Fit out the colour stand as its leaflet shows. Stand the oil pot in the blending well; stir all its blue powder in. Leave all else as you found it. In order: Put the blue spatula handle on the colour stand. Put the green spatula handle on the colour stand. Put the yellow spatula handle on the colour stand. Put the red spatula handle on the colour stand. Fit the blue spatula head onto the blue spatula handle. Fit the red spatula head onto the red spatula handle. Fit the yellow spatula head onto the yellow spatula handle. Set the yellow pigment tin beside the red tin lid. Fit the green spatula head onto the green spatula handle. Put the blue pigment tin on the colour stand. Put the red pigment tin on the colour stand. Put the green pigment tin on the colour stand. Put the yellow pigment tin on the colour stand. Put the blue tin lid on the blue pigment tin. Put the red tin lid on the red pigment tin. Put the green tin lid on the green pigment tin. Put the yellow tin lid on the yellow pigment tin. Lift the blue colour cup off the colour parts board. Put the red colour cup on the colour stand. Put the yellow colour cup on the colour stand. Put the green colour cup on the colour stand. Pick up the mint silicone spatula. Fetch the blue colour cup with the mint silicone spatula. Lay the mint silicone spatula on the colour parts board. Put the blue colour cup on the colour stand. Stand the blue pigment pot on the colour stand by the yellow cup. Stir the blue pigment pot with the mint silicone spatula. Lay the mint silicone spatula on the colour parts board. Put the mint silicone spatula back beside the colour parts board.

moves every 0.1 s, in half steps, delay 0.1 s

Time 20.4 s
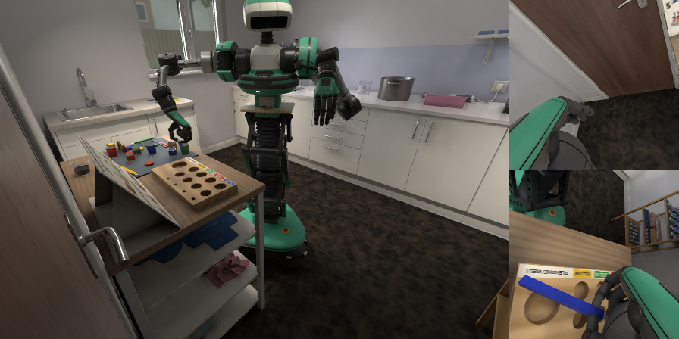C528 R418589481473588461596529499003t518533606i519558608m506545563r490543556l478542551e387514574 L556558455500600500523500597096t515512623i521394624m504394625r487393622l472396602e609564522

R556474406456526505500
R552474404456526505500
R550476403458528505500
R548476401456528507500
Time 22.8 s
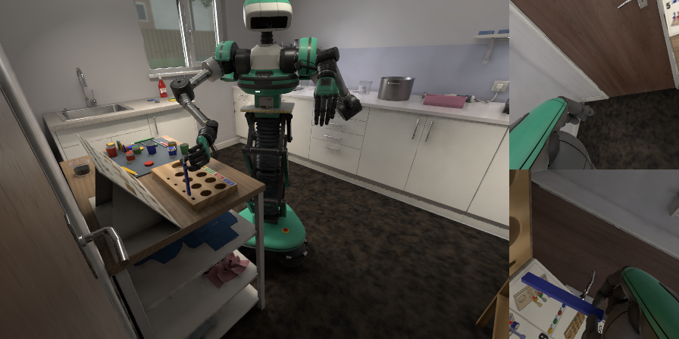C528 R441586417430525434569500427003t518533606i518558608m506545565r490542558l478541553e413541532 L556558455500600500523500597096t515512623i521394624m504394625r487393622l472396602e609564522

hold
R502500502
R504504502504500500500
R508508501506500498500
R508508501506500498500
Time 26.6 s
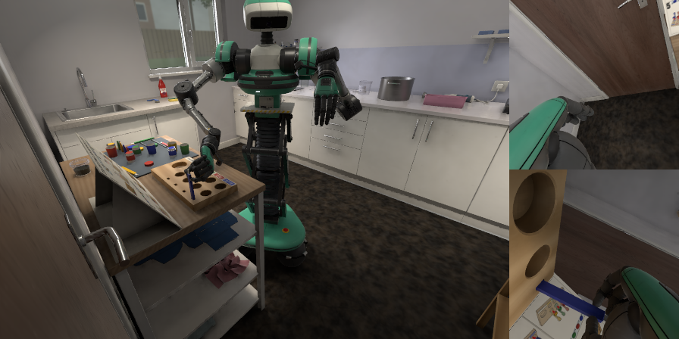C528 R443597418430530435569503427008t517530607i518561608m506545565r490542557l478542552e417545531 L556558455500600500523500597096t515512623i521394624m504394625r487393622l472396602e609564522

R495462548492524495500t500494501i499508500m500500506r500497504l500499503
R469468572487538491500t499497499i499506500m500500506r500497504l501498505
R452480587485548487500t500498499m500500505r500498504l501499504
R442490592485552487500m500499504r500500502l501499504e480516533
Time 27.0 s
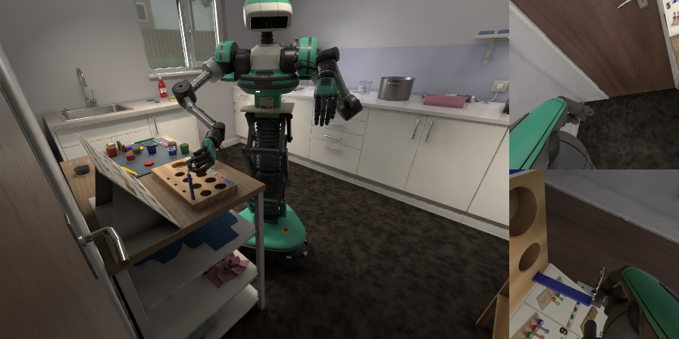C528 R440591429421531448554495416017t517525607i517569608m506544571r490539562l478540556e412547537 L556558455500600500523500597096t515512623i521394624m504394625r487393622l472396602e609564522

R438498592483554487500r500500502l500500502e486516531
R436502592483554487500r500500502l500500501e488516531
R436504592483556487500l500500501e490518531
R434506593485556487500e490516529
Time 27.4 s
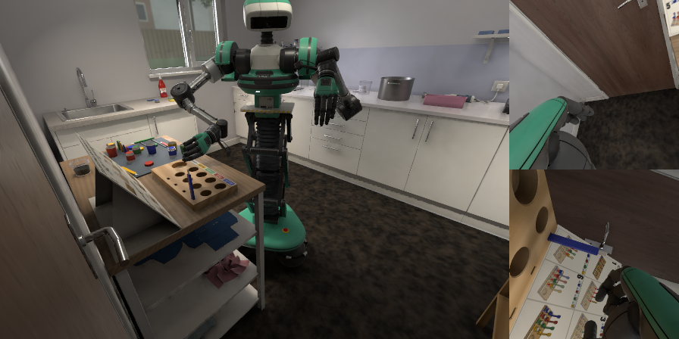C528 R427591448410536475520481404016t517525606i517569608m506543574r490539564l479539559e409549543 L556558455500600500523500597096t515512623i521394624m504394625r487393622l472396602e609564522

R432508593485556487500r500501501
R432508593483554487500
R432510591483554487500
R432510591483554487500
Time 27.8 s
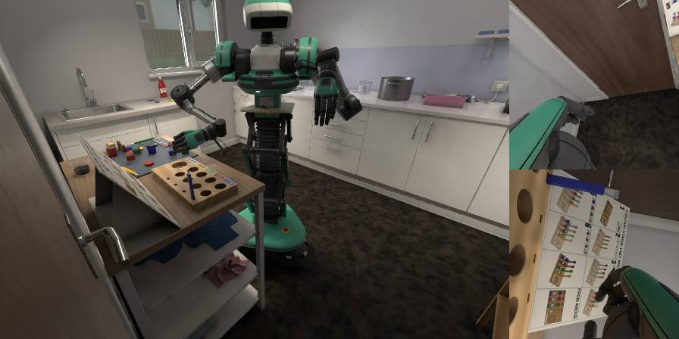C528 R413593468410544504482471406016t517525606i517569608m506543574r490540566l479539560e406552551 L556558455500600500523500597096t515512623i521394624m504394625r487393622l472396602e609564522

R432510591485556487500
R430512591485554487500e482498537
R439510580487548489500e487506541
R448508568487540491500e506536556
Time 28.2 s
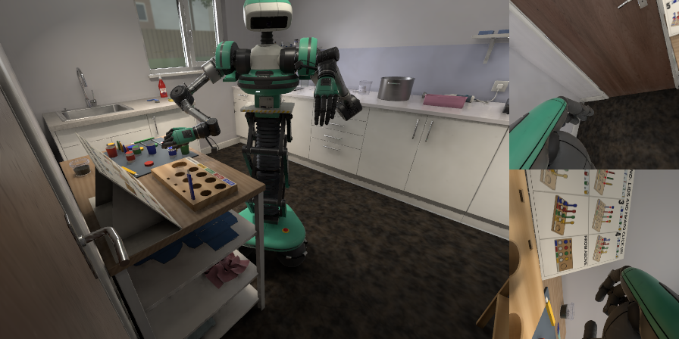C528 R400595487422555530447466423016t517525606i517569608m506543574r490540566l479539560e402552559 L556558455500600500523500597096t515512623i521394624m504394625r487393622l472396602e609564522

R452510561489538491500e527562570
R443512572487542489500e539570580
R433512585487548487500e543562577
R428514593485552487500e543552569
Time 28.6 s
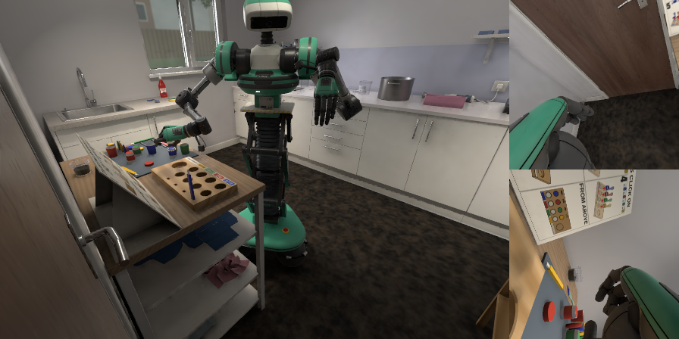C528 R389598501438564545424466444016t517525606i517569608m506543574r490540566l479539560e408565574 L556558455500600500523500597096t515512623i521394624m504394625r487393622l472396602e609564522

R426512595485554489500e540540558
R426514593485552489500e539534548
R426514593485552487500e547536537
R426514593483552487500e554538523
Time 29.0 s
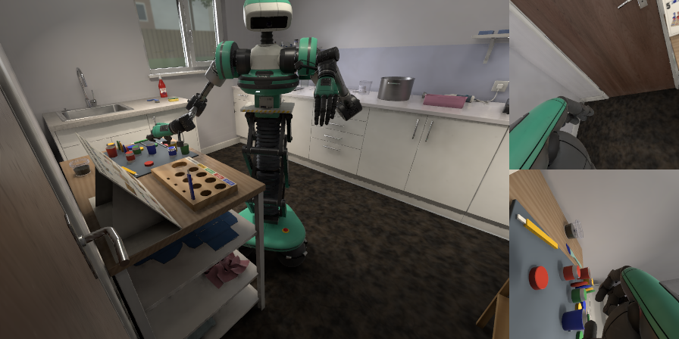C528 R375601520464574556407470479016t517525606i517569608m506543574r490540566l479539560e417572584 L556558455500600500523500597096t515512623i521394624m504394625r487393622l472396602e609564522

R426514595485552487500e556536504
R426516595485552487500e553532486
R426516595485552487500e544526469
R426516595483552487500e531518452
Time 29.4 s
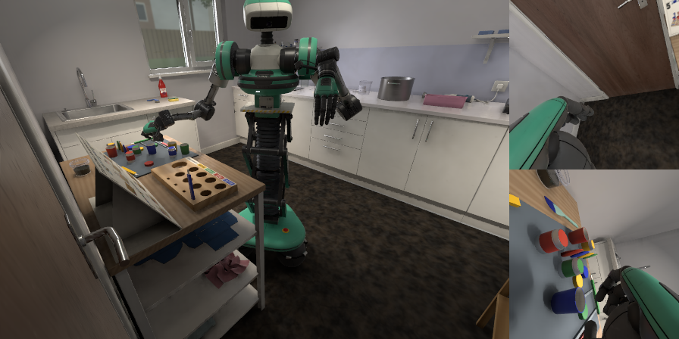C528 R361604540493583556404480518016t517525606i517569608m506543574r490540566l479539560e427579583 L556558455500600500523500597096t515512623i521394624m504394625r487393622l472396602e609564522

R426516595485552487500e510504443
R428518595485552487500e481488453
R428520595485550487500
R428518595487540489500
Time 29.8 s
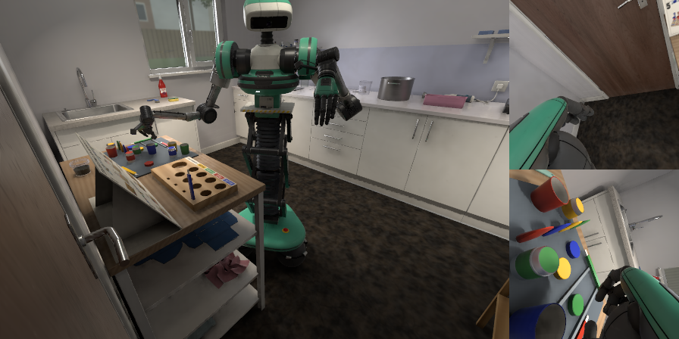C528 R347608559521587544416493553016t517525606i517569608m506543574r490540566l479539560e424577574 L556558455500600500523500597096t515512623i521394624m504394625r487393622l472396602e609564522

R428518593489530493500
R432518589494516498500
R439518580
R454516561
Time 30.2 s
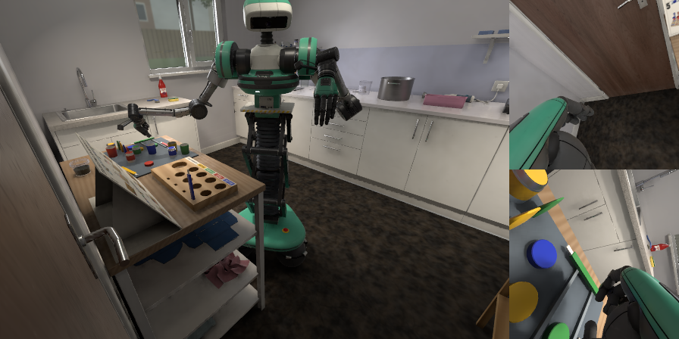C528 R334613578533588534427501568016t517525606i517569608m506543574r490540566l479539560e414570577 L556558455500600500523500597096t515512623i521394624m504394625r487393622l472396602e609564522

R469514540
R479510521
R489506511
R494502504
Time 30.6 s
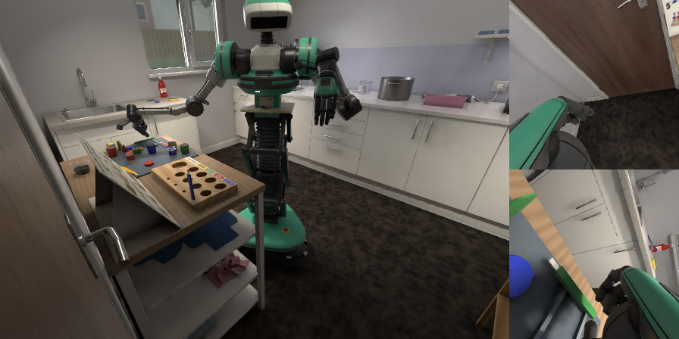C528 R328615586533588534427501568016t517525606i517569608m506543574r490540566l479539560e411568578 L556558455500600500523500597096t515512623i521394624m504394625r487393622l472396602e609564522

hold
hold
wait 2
R490502501
R482504503498498500500
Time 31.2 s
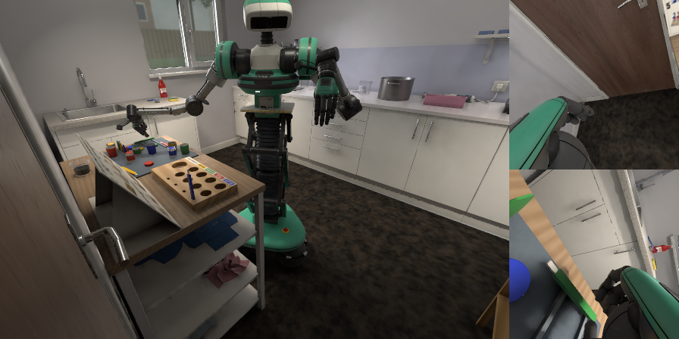C528 R327616586532588534427500568016t517525606i517569608m506543574r490540566l479539560e411568578 L556558455500600500523500597096t515512623i521394624m504394625r487393622l472396602e609564522

R478510503
R480518503498498500500
R486524503
R492528503
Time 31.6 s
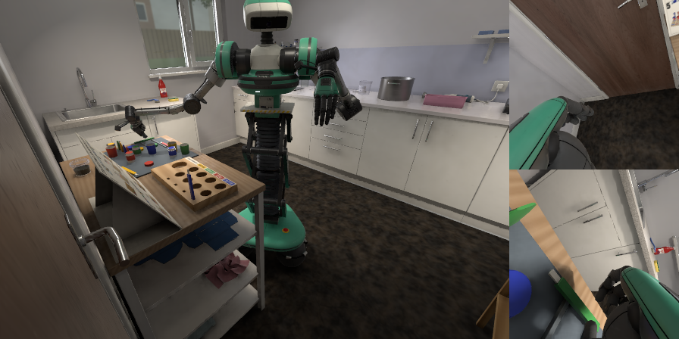C528 R323619587532589534426501567016t517525606i517569608m506543574r490540566l479539560e408564577 L556558455500600500523500597096t515512623i521394624m504394625r487393622l472396602e609564522

R496524500
R498518500t500503500i500497500
R500512500t500505500i501495500
R500508500i501495500
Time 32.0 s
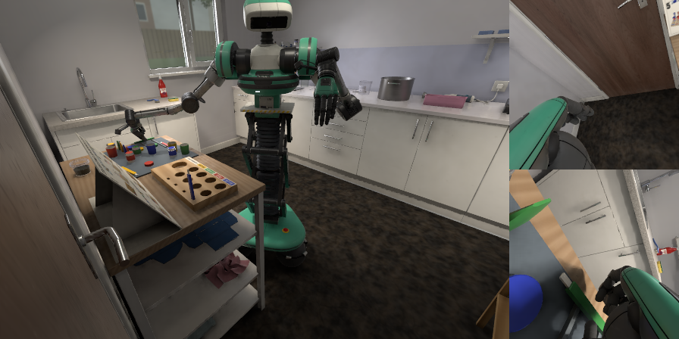C528 R323623587532589534426501567014t517526606i517568608m506543574r490540566l479539560e407563576 L556558455500600500523500597096t515512623i521394624m504394625r487393622l472396602e609564522

R500504500i501495500
Ri500495500
Rt500501500i500495500
Rt500502500i500495500
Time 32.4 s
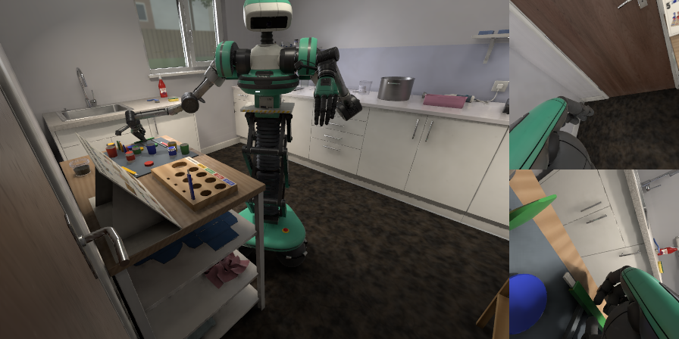C528 R323624587532589534426501567007t517530606i518562608m506543574r490540566l479539560e407563576 L556558455500600500523500597096t515512623i521394624m504394625r487393622l472396602e609564522

Rt500503500i501495500
Rt500504500i501495500
Rt500500499i500499499
Rt501502498i501497497m500500499r500500499l500500499
